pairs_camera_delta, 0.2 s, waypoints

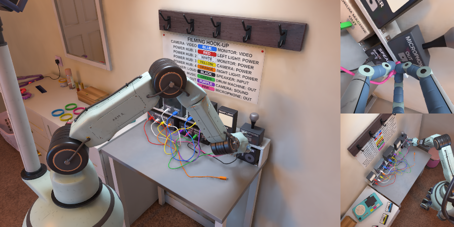R 332 129 1165, 54 5 84, 82 -24 -52, 3, tips 0 -12 146, 4 2 143, -9 9 147. Base. Camera 863, -4 -86 -51

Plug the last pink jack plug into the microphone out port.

position x=+1 y=-1 z=+1 rotation rx=-0.3 ry=+0.0 rz=+0.4 grip=-3 thumb thumb_x=+0 thumb_y=+6 thumb_z=-3 index index_x=+0 index_y=+0 index_z=+0 middle middle_x=+7 middle_y=-8 middle_z=-5 | base forward=+0 left=+0 turn_left=+0.0
